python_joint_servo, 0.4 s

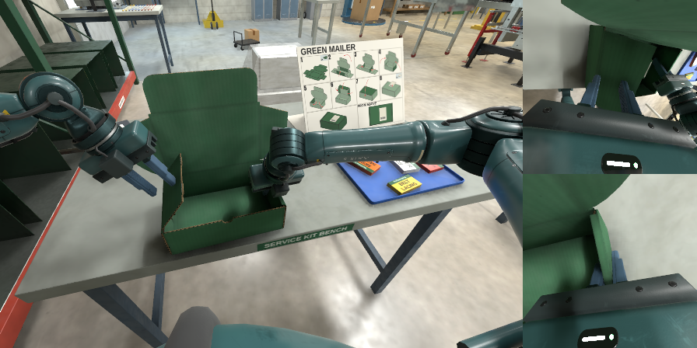R joints 84 40 -97 110 -123 72 -106, 507 -137 828, 44 2 -90, 4 -100 -1, 9. L joints 89 42 -83 99 -77 75 -123, 476 96 930, 1 -42 -91, 3 -91 42, 34. Torso joints 313. Base. Camera 109 -20 1248, 73 -18 -66, -24 -97 0
right.servo_j([1.470, 0.704, -1.691, 1.915, -2.146, 1.265, -1.855])
right.gripper.move(0.009)
left.servo_j([1.556, 0.732, -1.456, 1.722, -1.337, 1.308, -2.141])
left.gripper.move(0.034)
torso.move(0.313)
base.move(0.000, 0.000, 0.000)

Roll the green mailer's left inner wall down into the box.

right.servo_j([1.459, 0.699, -1.700, 1.907, -2.153, 1.257, -1.854])
right.gripper.move(0.008)
left.servo_j([1.620, 0.549, -1.571, 1.623, -1.466, 1.470, -2.034])
left.gripper.move(0.070)
